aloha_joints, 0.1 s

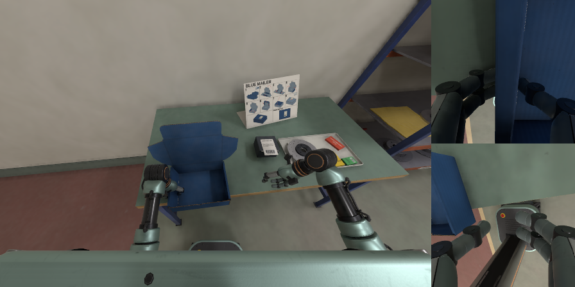R joints -5 32 120 57 -98 117, 391 -242 936, 7 42 -91, -8 -90 -42, 32, tips 0 -25 145, 12 24 147, -12 24 146. L joints -8 -4 109 -3 -101 95, 375 212 818, 1 -3 -100, 10 -99 3, 20, tips 0 25 144, 12 -12 145, -12 -12 145. Torso joints 789. Base. Head 0 52. Camera 128 -1 1544, 62 0 -78, 0 -100 0
[-0.132, -0.077, 1.910, -0.050, -1.771, 1.654, 0.16, 0.000, 0.025, 0.144, 0.012, -0.012, 0.145, -0.012, -0.012, 0.145, -0.089, 0.557, 2.088, 0.987, -1.707, 2.039, 0.25, 0.000, -0.025, 0.145, 0.012, 0.024, 0.147, -0.012, 0.024, 0.146, 0.789, 0.000, 0.000, 0.000, 0.000, 0.900]

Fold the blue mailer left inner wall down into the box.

[-0.133, -0.059, 1.911, -0.034, -1.771, 1.660, 0.03, 0.000, 0.007, 0.137, 0.012, 0.001, 0.140, -0.012, 0.002, 0.139, -0.089, 0.556, 2.088, 0.987, -1.708, 2.039, 0.25, 0.000, -0.025, 0.145, 0.012, 0.024, 0.147, -0.012, 0.024, 0.146, 0.789, 0.000, 0.000, 0.000, -0.002, 0.899]
